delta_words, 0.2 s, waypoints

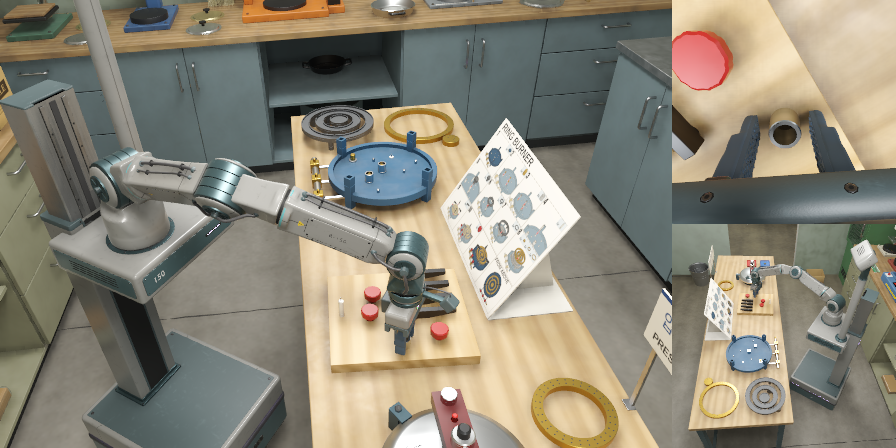R 96 879 762, 0 100 0, -42 0 -91, 41. Base. Camera 922, -3 60 80, 100 5 0

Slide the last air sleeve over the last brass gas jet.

R right 0 tipaway 0 close 40
